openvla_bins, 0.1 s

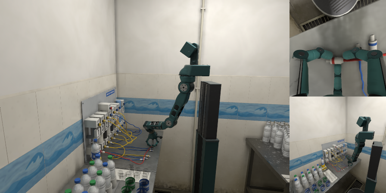R 74 503 1802, -4 99 11, -86 2 -50, 29, tips 0 -22 136, 20 11 136, -20 11 136. Base. Camera 849, 1 -98 -20

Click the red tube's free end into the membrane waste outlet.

128 128 128 128 128 128 35 128 128 128 128 128 128 128 128 128 128 128 128
